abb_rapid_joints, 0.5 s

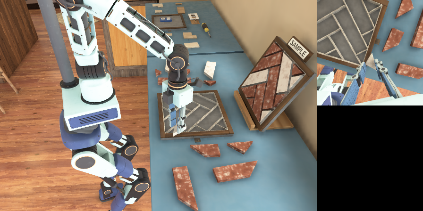R joints -75 -23 -116 121 -27 51 -43, 277 -298 947, 0 -1 -100, 30 -95 1, 31. Torso joints 321. Base. Camera 2 -933 1609, 24 74 -63, 94 -33 -3
MoveAbsJ [-75.3,-22.7,-116.4,121.3,-26.7,51.2,-43.0], vmax, fine, tool0;
g_MoveTo 31.1;
Set_torso [321.1];
Set_base [0.0,0.0,0.0];

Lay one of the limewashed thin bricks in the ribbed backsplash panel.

MoveAbsJ [-83.7,-17.4,-123.0,125.4,-20.2,46.8,-12.7], vmax, fine, tool0;
g_MoveTo 20.4;
Set_base [0.0,0.1,0.0];
